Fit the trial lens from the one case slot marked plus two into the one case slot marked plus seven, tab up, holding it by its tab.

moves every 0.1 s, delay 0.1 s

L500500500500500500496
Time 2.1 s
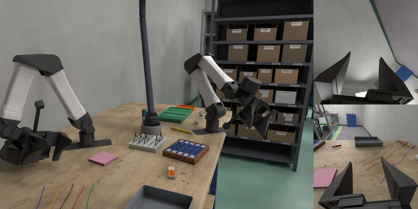C514 R428568412582516446450474417075 L592570448509528404585548522075

L496498497502502500500
L490495493504505499494
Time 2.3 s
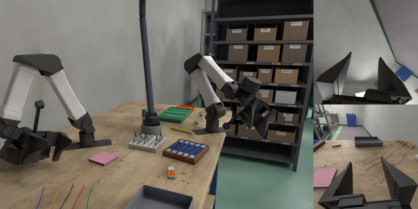C514 R428568412582516446450474417075 L592570448509529405585548522071

L479490488507509498500
L469486485509513496491
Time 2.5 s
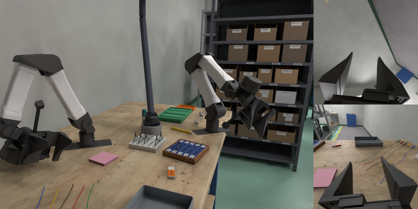C514 R428568412583516446450474417075 L589569446504533406586547520065

L457486485512516494500
L448488488514519493489
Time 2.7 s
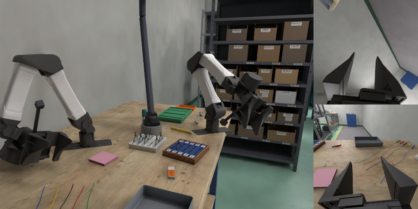C514 R428568412582516446450474417075 L583567444498537407588544516056

L438492493516523490500
L433495499516525488490
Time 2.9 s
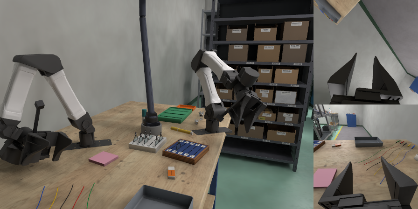C514 R428568412583516446450474417075 L570565441486548413593537506045

L429498507516527485500
L428501513515528483492
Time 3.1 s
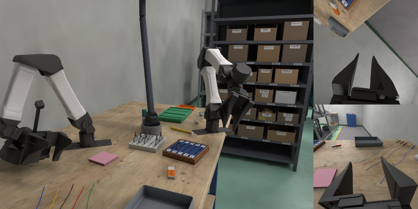C514 R428568412582516446450474417075 L557565442476558422595529493035

L432506518512528481500
L439512521510527481500
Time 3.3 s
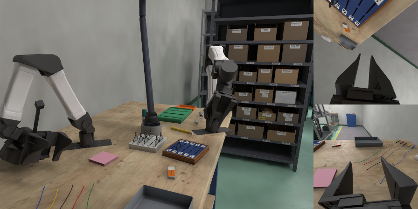C514 R428568412582516446450474417075 L543566445470567432595520478027

L449516521508524482500
L459516518506522483500
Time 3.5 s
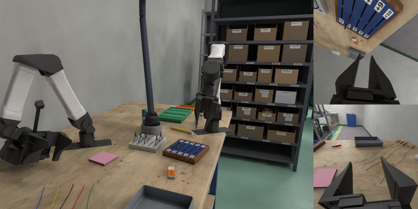C514 R428568412582516446450474417075 L536568448468573439593513467027

L470513513503518486500
L480510508502513490500
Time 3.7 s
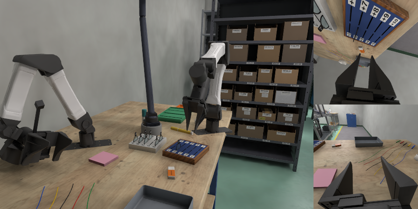C514 R428568412582516446450474417075 L527572452469579447588503452027

L488506504501508494500
hold
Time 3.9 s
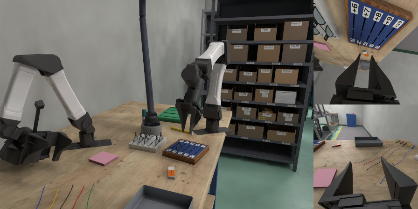C514 R428568412582516446450474417075 L525574453469580450585500448027

hold
hold
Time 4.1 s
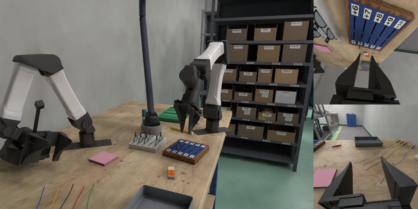C514 R428568412582516446450474417075 L525574453469581450585500447027

L494505500499502499496
L489511501498503499491
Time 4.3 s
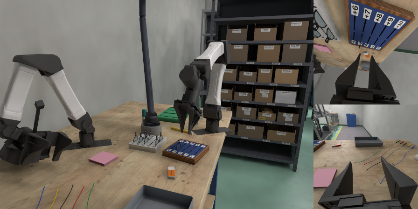C514 R428568412583516446450474417075 L524574453469581450585500447023

L485516501497504499500
L486520502497504499496
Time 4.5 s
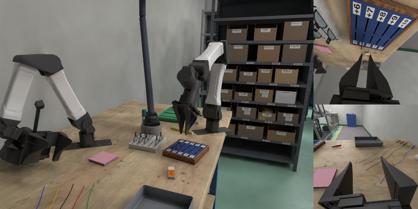C514 R428568412583516446450474417075 L521576453467579448583498444018

L489520501498503499500
L494518500
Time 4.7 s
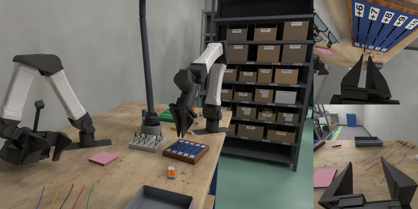C514 R428568412582516446450474417075 L519578453466578448582497443014

L497513499
L499510500
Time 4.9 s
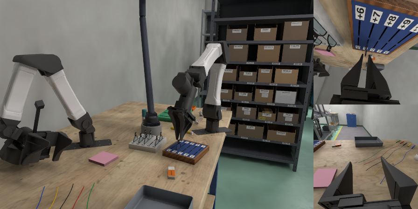C514 R428568412582516446450474417075 L518581453466578448582497443014

hold
hold
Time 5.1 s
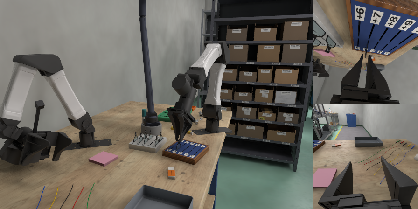C514 R428568412582516446450474417075 L518582453466578448582497442014

hold
L501505501500500499486
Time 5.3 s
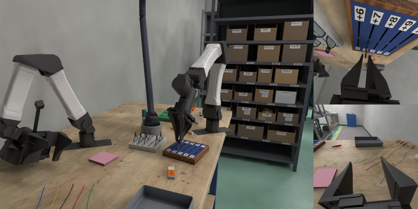C514 R428568412582516446450474417075 L518581453466578448582497442014

hold
hold
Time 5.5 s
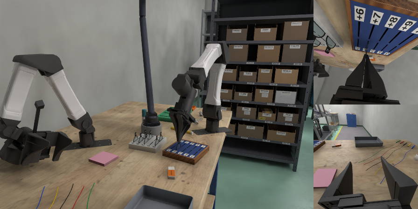C514 R428568412583516446450474417075 L518582452466578447582497443001

hold
L501503501
L499496501500500500500
L498487500499499501500
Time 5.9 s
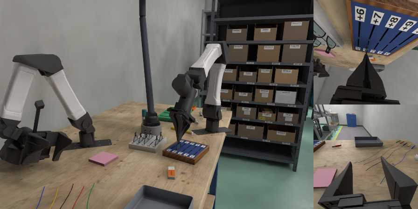C514 R428568412582516446450474417075 L518582453465578448582497442001

L498481500
L498477500
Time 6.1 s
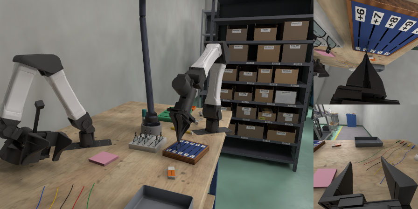C514 R428568412582516446450474417075 L518581453466578448582498443001

L500477501
L502480505
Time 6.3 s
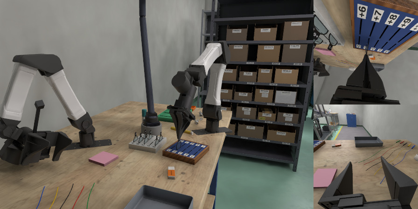C514 R428568412582516446450474417075 L518577453466578448582498443001

L507487513499500501500
L512494519500500500500
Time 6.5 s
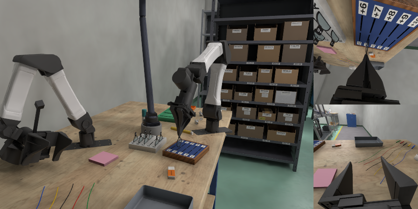C514 R428568412582516446450474417075 L519575454466578448582498443001

L514501522
L514507522
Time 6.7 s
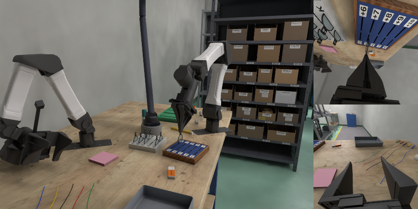C514 R428568412582516446450474417075 L521573457465577447582498443001

L509509516
L505508509500500500500
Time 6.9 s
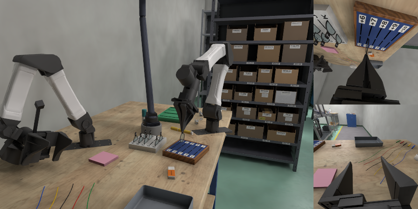C514 R428568412583516446450474417075 L523574461465577447582498443001

L502506504
L501505503
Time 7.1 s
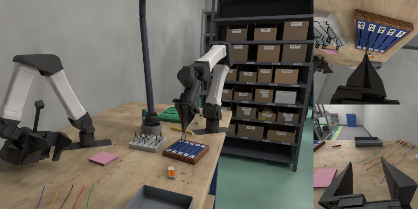C514 R428568412583516446450474417075 L524576462465578447582498443001

hold
hold
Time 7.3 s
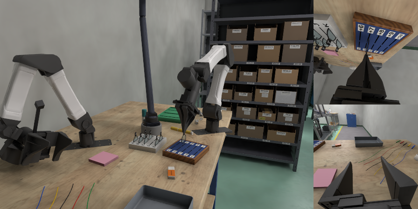C514 R428568412582516446450474417075 L524576462465578447582498443001

hold
L500502500500500499500
L500504500
L500505500501500499500
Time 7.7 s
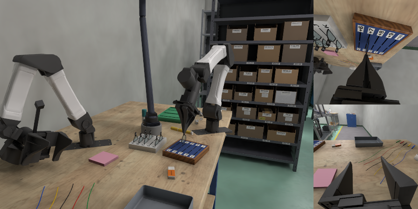C514 R428568412582516446450474417075 L524577462466578447582497443001

L501506500501500498500
L501507500
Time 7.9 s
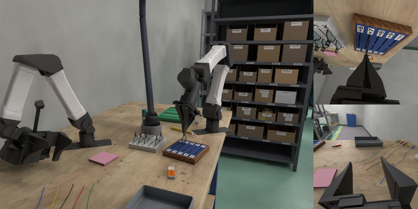C514 R428568412582516446450474417075 L524577462466578448582497443001

L501506500501500498500
L501505500501500498500
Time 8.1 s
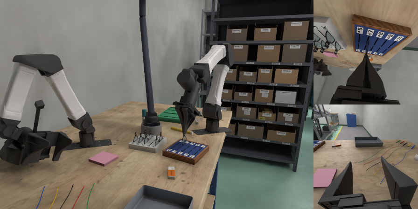C514 R428568412583516446450474417075 L524578462467579448582497443001

L501506500502500498500
hold
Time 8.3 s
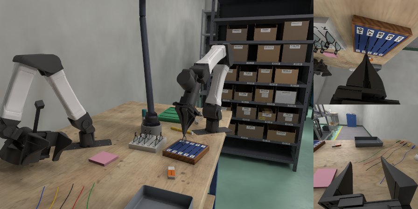C514 R428568412583516446450474417075 L524579462467580449582497443001

hold
hold
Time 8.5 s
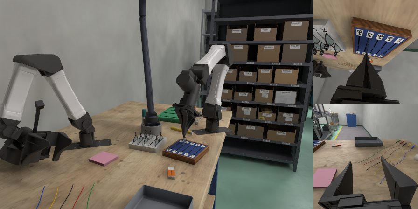C514 R428568412582516446450474417075 L524579462468580450582497443001

L500502500498500502500
L500503500497501504500
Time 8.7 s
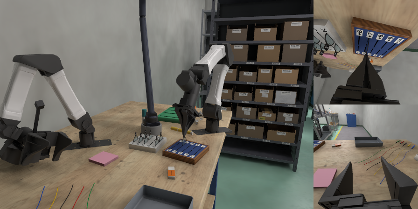C514 R428568412582516446450474417075 L524579462467580449582497443001

L500508501498501503500
L501512501500501501500
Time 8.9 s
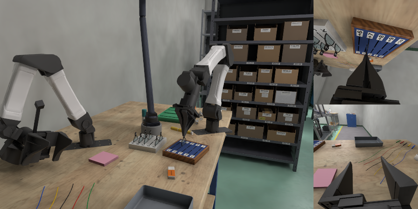C514 R428568412582516446450474417075 L524580462465578448582498443001

L500514501501501500500
L500513501
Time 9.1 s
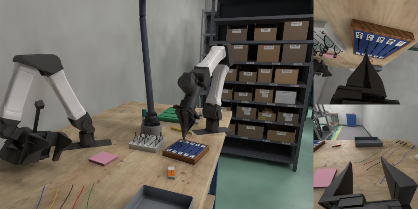C514 R428568412583516446450474417075 L524582462465578448582498442001

L500508501
L500505501
L500504501
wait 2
L500504502501500499515
hold
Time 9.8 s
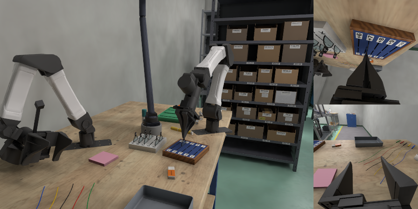C514 R428568412582516446450474417075 L524582462465578448582498442001

L501504501
hold
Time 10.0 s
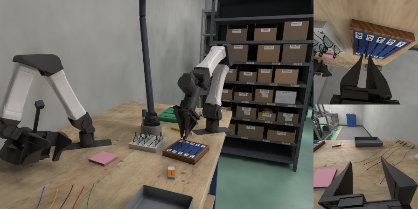C514 R428568412582516446450474417075 L524582462465578448582498442016

L500499502501500500506
L500490502500500501500
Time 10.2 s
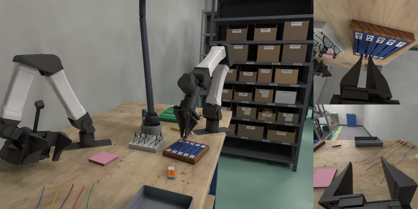C514 R428568412582516446450474417075 L524582462465578448582498443022

L501480504499501502512
L501470505498501502500
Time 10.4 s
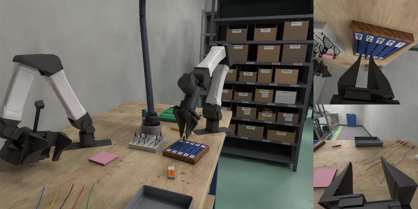C514 R428568412582516446450474417075 L525582462466578448582498443022

L503464509497500502516
L508462513
